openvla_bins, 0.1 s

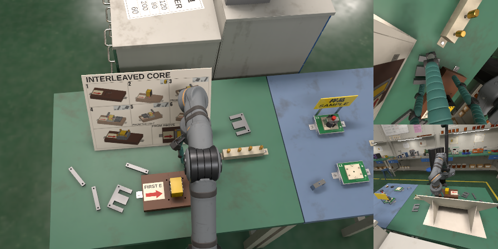R 43 132 1346, 8 69 72, 99 5 -15, 98. Base. Camera 2088, 5 -45 -89

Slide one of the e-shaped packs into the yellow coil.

127 123 116 127 129 130 173 128 128 128
